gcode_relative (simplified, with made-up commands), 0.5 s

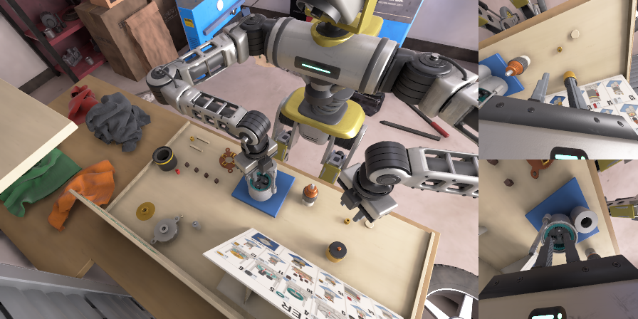R 343 -41 963, 0 0 -100, -96 29 0, 22. L 330 220 1004, 0 0 -100, 52 85 0, 35. Base. Camera 628 167 1586, -40 -38 -83, -55 83 -11

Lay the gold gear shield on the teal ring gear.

T1 G91 G1 X86.2 Y-49.3 Z13.7 A0.0 B-0.2 C-4.5 S27.8
